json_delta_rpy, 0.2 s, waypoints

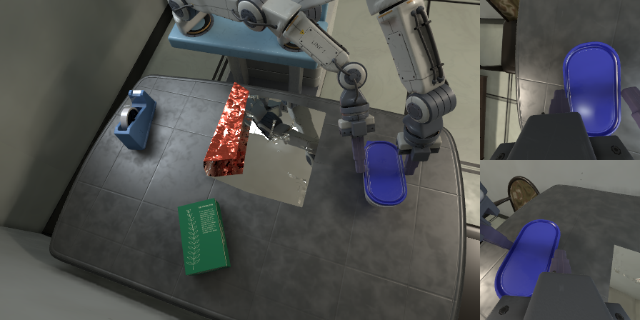R 674 455 75, 69 35 -64, 37 -92 -11, 0. L 650 574 76, 17 22 -96, 23 -96 -18, 0. Camera 1007 332 830, -33 -24 -91, -31 94 -14

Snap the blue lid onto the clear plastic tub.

{"right": {"position": {"x": 0.4, "y": 6.0, "z": -0.9}, "rotation": {"roll": 0.0, "pitch": 2.6, "yaw": 1.0}}, "left": {"position": {"x": 2.5, "y": -4.4, "z": -5.1}, "rotation": {"roll": -1.5, "pitch": 2.3, "yaw": 0.0}}}
